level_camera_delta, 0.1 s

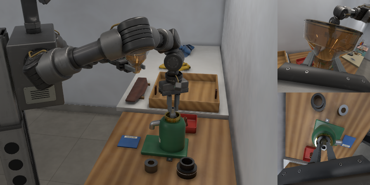R 127 572 1087, 0 100 0, -95 0 -31, 18. L -15 503 1386, 59 0 -81, -81 0 -59, 50. Base. Camera 1553, -1 42 91, 100 2 0

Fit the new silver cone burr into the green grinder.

R500504500500500500490 L500500500500500500490 B500500500
